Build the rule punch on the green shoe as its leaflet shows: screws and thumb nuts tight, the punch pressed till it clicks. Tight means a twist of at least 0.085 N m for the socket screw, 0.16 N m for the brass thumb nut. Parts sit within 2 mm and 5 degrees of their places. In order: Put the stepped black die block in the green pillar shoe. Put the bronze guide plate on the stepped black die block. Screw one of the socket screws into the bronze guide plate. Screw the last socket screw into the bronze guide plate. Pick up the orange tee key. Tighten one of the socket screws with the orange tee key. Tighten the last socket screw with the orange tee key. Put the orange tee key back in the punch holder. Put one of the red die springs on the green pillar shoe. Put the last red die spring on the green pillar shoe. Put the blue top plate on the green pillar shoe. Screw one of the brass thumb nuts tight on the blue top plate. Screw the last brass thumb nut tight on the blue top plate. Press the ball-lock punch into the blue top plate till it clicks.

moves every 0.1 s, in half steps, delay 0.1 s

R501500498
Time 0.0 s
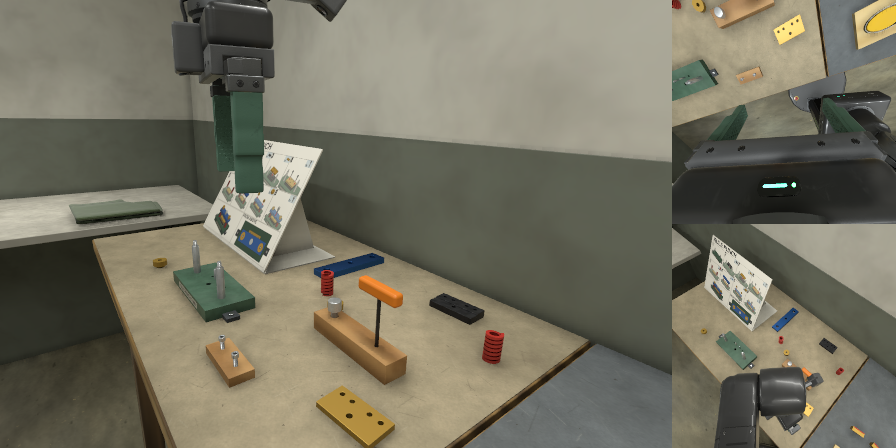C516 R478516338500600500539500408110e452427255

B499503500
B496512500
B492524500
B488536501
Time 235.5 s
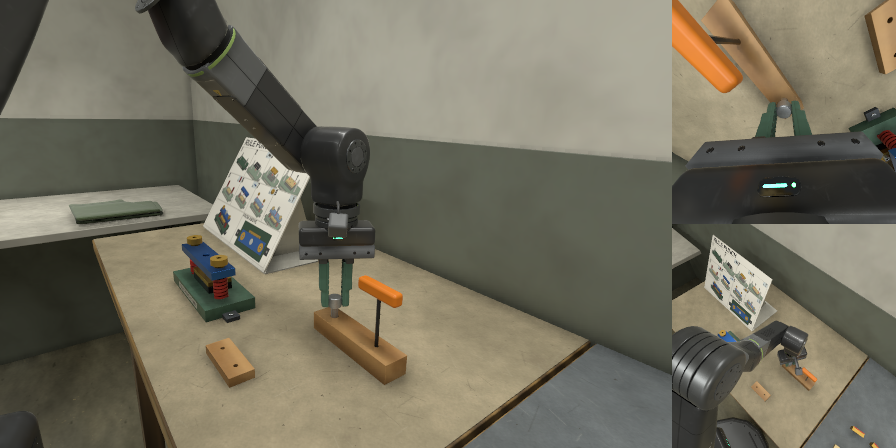C516 R501572389501600500401501489021e448449351

R483436507
R461440518
R439446529
R422456540
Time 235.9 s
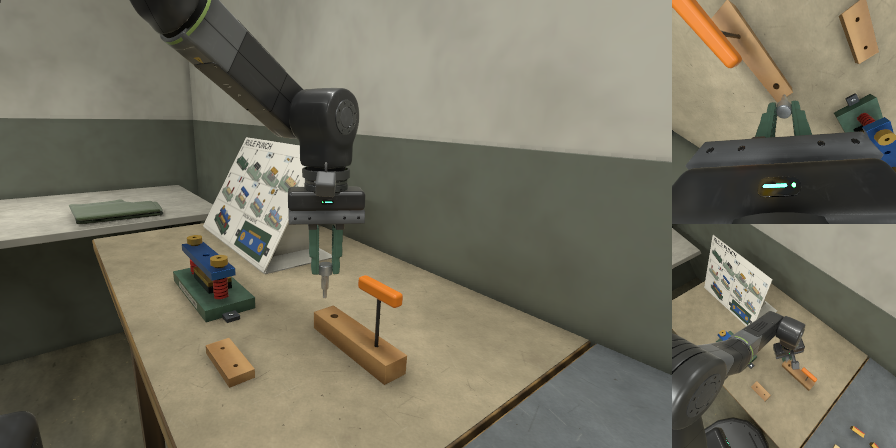C516 R493558393501600500401501489021e438442345

R412462546
R403468550
R397470551
R396472553
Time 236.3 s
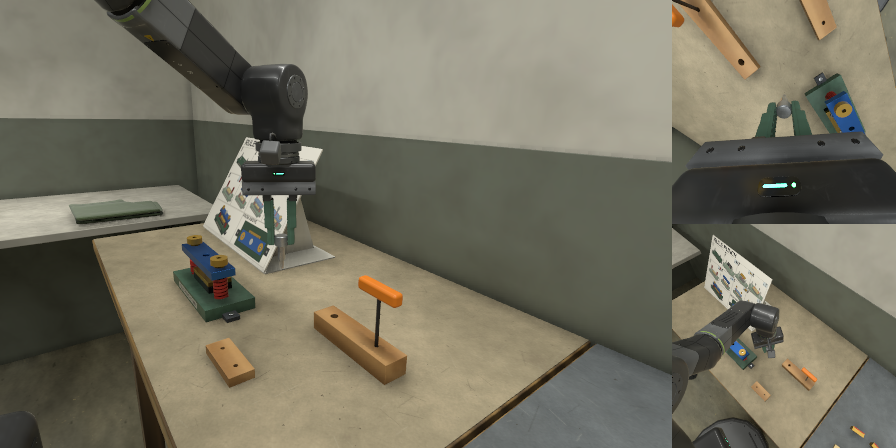C516 R473551404501600500401501489021e426438344

R397474551
R399478552
R403484550501500503500
R412502546
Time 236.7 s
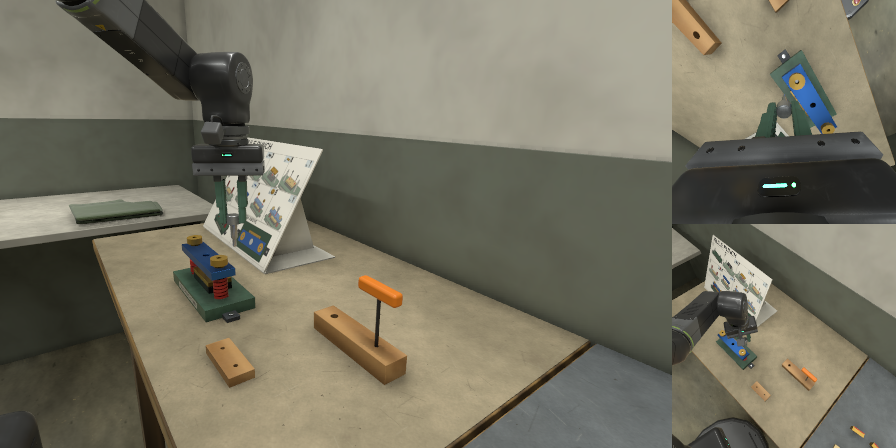C516 R454547414501600500401501489021e419437345

R425520537
R455532521
R483534507
R498520499
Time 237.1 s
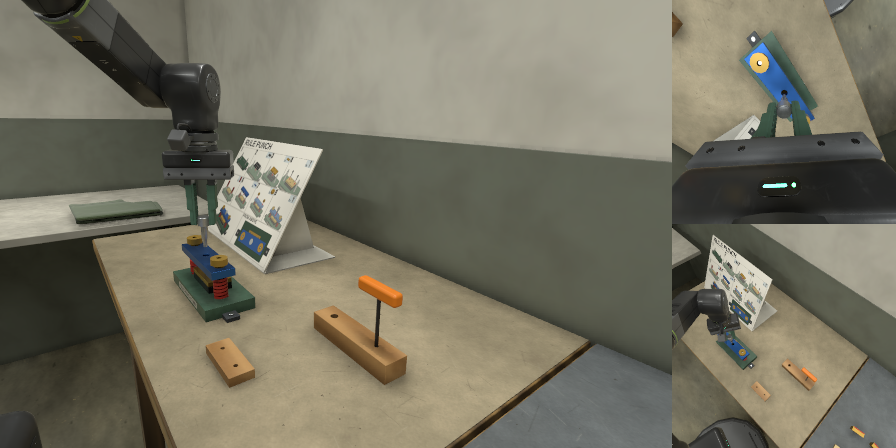C516 R440552420500600500401500489021e413439349

R501506498
hold
hold
R501514498
R501530498
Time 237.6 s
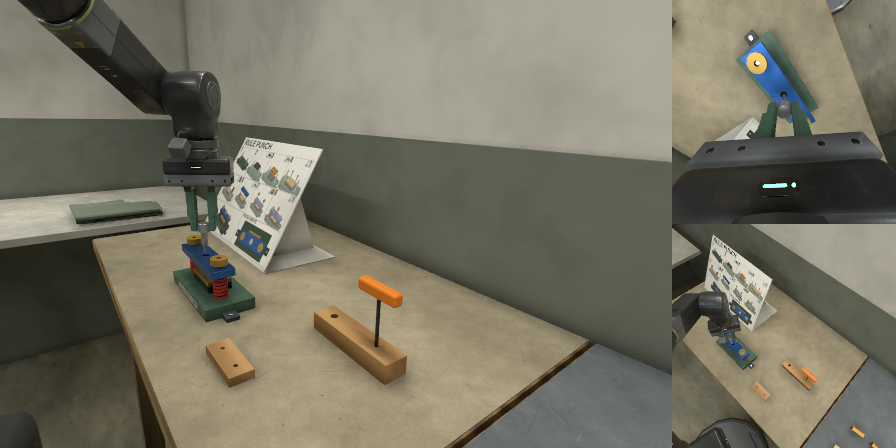C516 R441553420500600500401500489021e414439351

R501534498501500498500
R499530497
R499526497
R499524497
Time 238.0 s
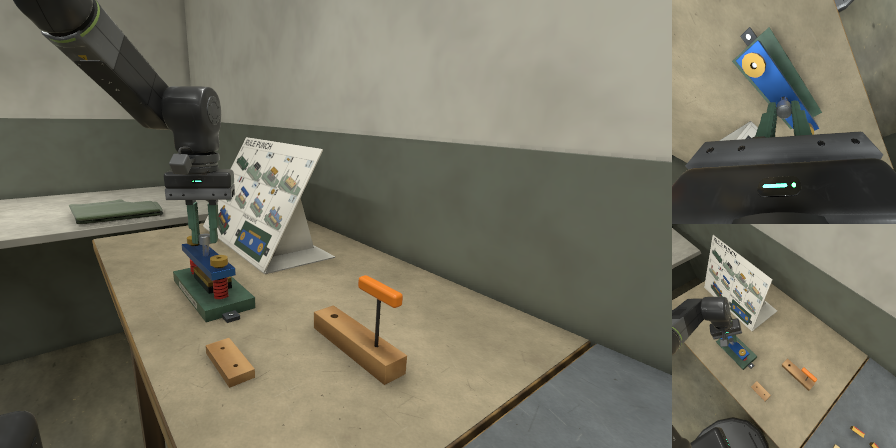C516 R441560420501600500401501489021e414441354

R499518497
R501514498
R501510498
R499510497
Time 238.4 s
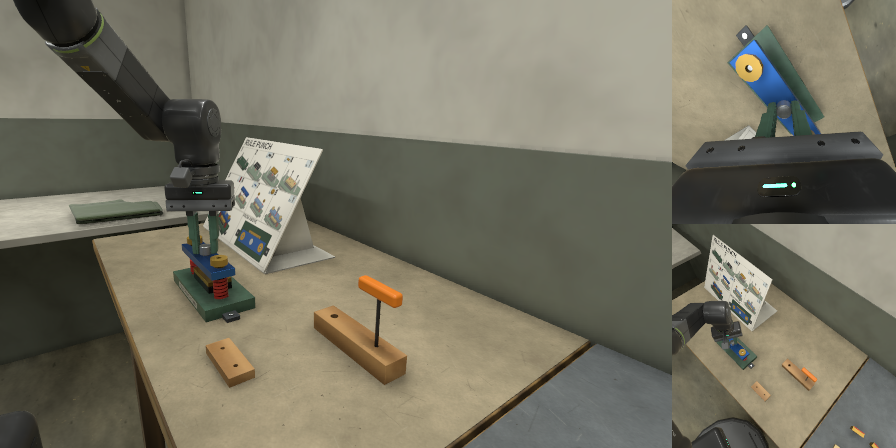C516 R441565420501600500401501489021e414443357

hold
hold
R499504497500500500500
R499500497
R499496497
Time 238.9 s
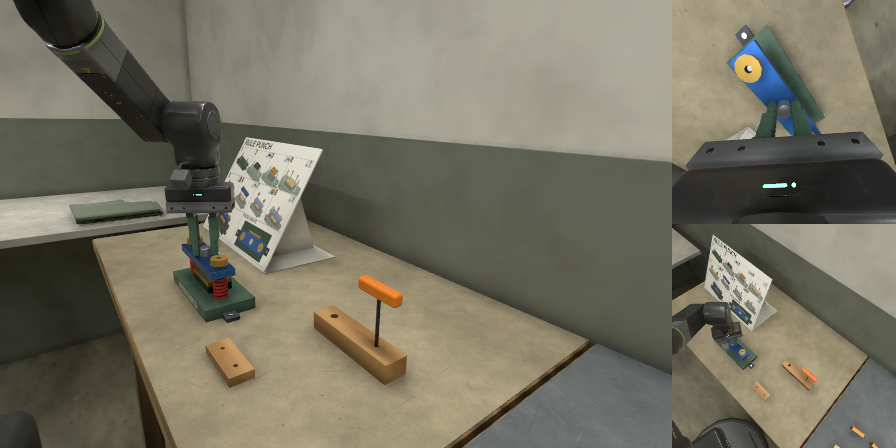C516 R441565420501600501401501489021e414443357

R501494498
R501492498
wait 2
R499494497501500498529
hold
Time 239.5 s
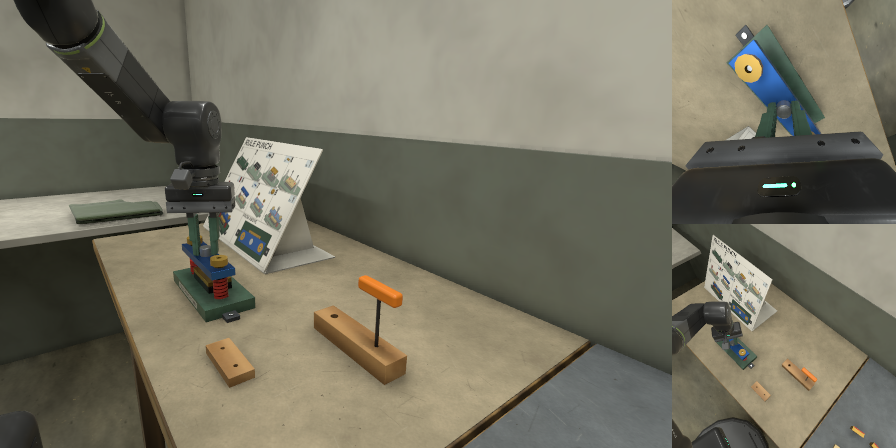C516 R441565420501600500401501489021e414443357

R499494497500500500500
hold
hold
hold
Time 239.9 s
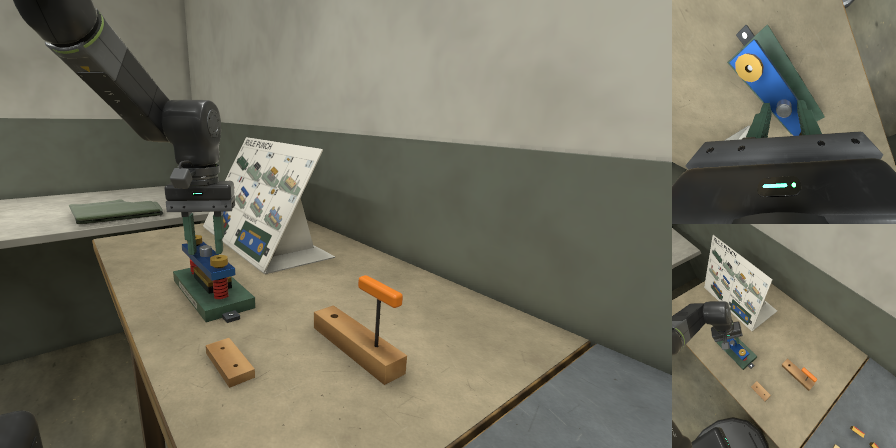C516 R441564420501600501401501489048e414443357

hold
hold
R499490497
R499472497
R501450498
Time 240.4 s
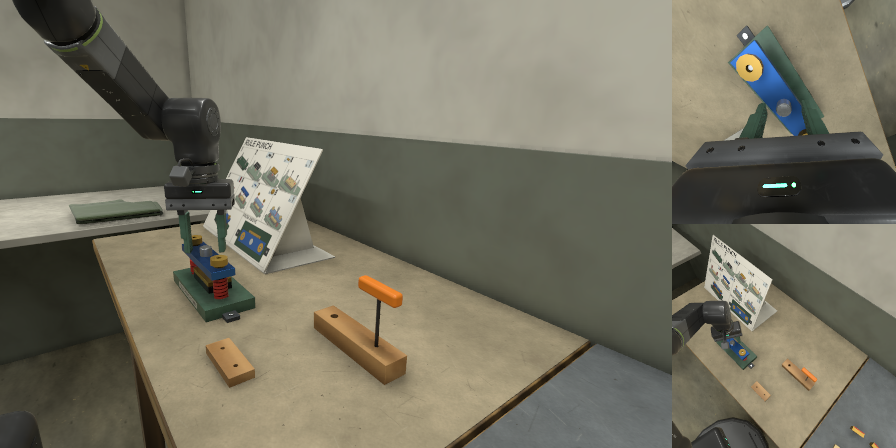C516 R441563420501600500401501489050e414443356

R501434498
R499424497
R498418499
R499420497
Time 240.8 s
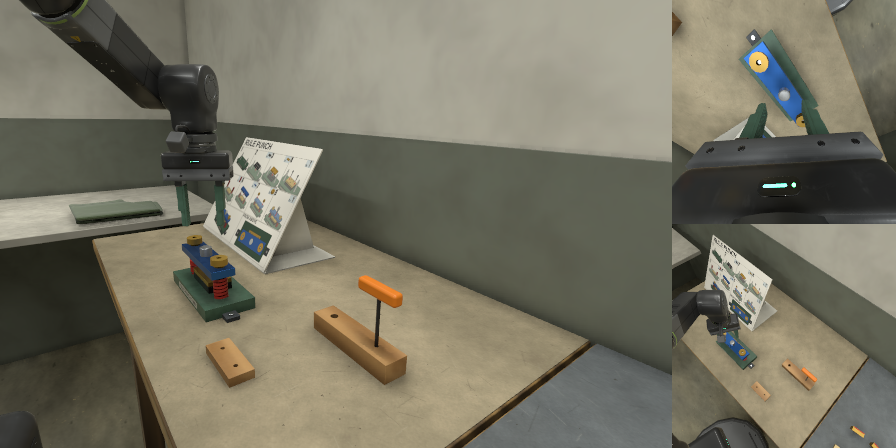C516 R441549420501600501401501489050e413438349

R501424498
R501438498
R501456498
R499474497
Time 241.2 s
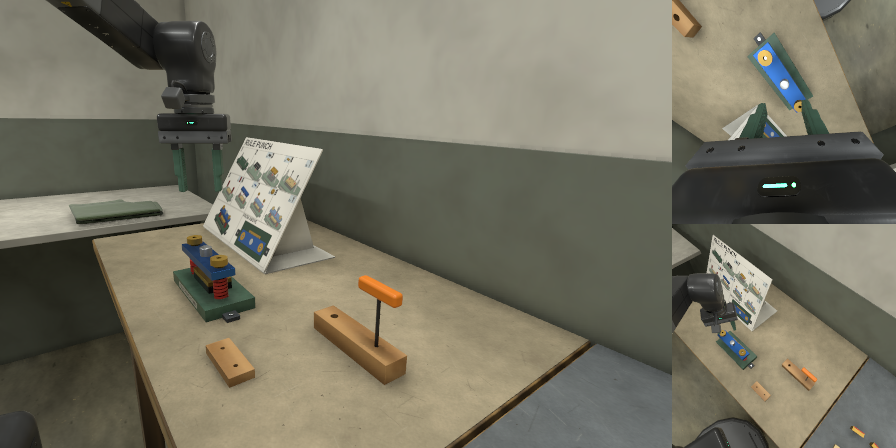C516 R441534420501600501401501489050e412435342

hold
hold
hold
R501498498
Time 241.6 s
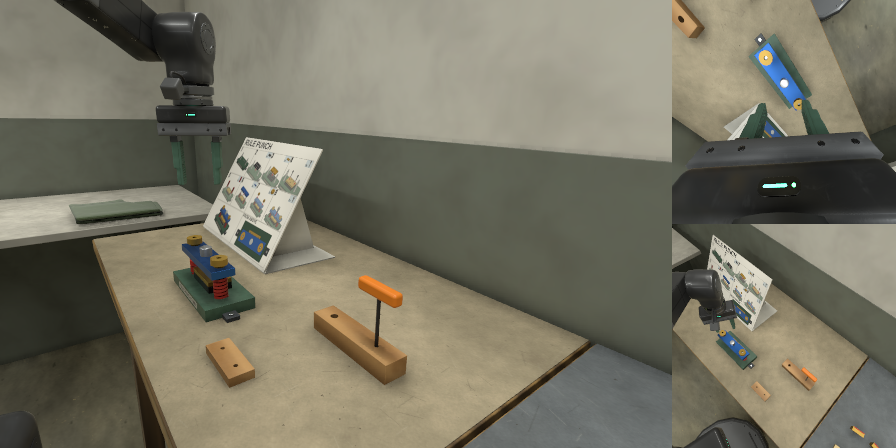C516 R440532420501600500401501489050e412434341

hold
hold
hold
hold
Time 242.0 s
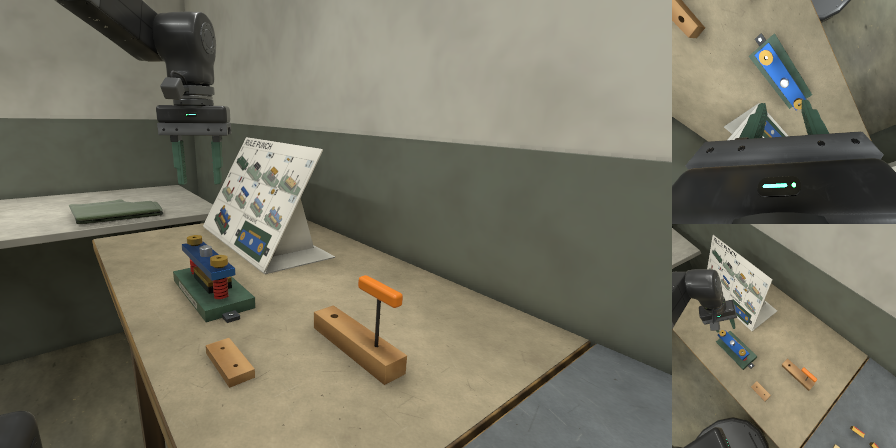C516 R441532420501600500401501489050e412434341

hold
hold
hold
hold
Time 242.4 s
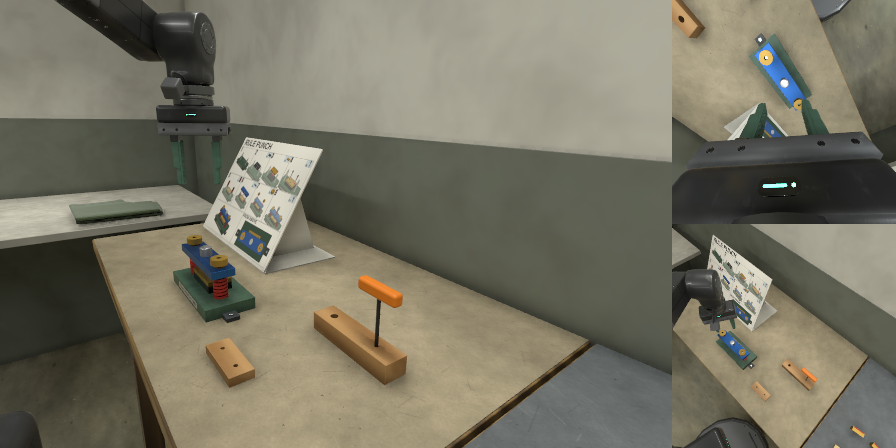C516 R441532420501600500401501489050e412434341

done
